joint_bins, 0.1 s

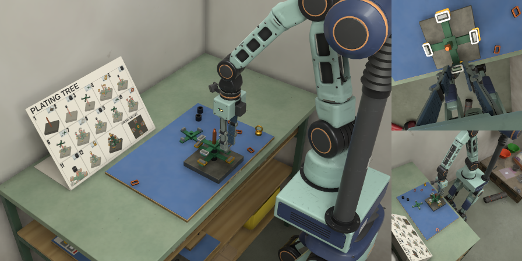R joints 18 12 19 132 -7 37 6, 371 -1 137, 0 0 -100, 0 -100 0, 29. Torso joints 377. Base. Camera -315 1052 1156, 48 -62 -61, -79 -61 0

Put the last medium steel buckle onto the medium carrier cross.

128 130 127 128 127 126 129 43 128 128 128 128
